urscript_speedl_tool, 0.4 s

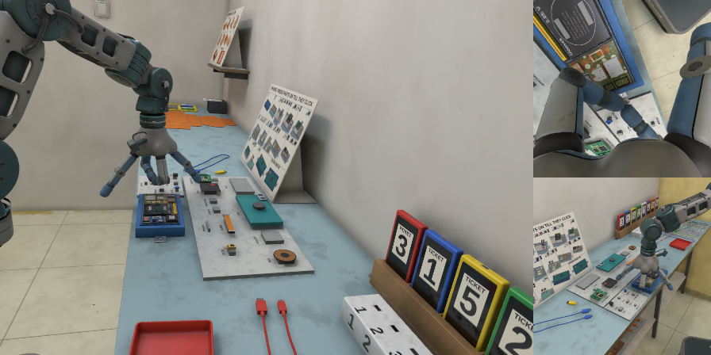R -245 349 877, 3 100 2, -58 0 81, 1, tips 0 -10 127, 117 0 144, 0 10 127, -117 0 144. Camera 389, 3 31 95, 99 -11 0

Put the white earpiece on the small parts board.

speedl(in_tool([-0.081, 0.101, 0.034, -0.01, -0.03, -0.05]), a=5)
rq_move(254)
set_thumb([0.000, 0.000, 0.000])
set_index([0.003, 0.000, -0.001])
set_middle([0.000, 0.000, 0.000])
set_ring([-0.003, 0.000, -0.002])
